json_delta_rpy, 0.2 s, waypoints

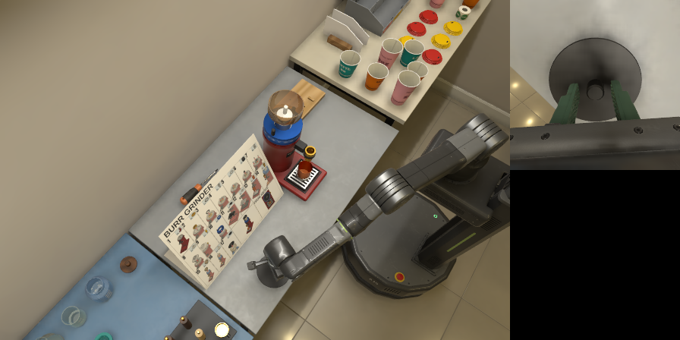R 369 674 27, 0 0 -100, 87 -50 0, 40. Base. Camera 235 1036 1450, 27 -39 -88, -79 -61 3

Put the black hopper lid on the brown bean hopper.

{"arm": {"position": {"x": 0.7, "y": 0.0, "z": -0.5}, "grip": 0.00}}
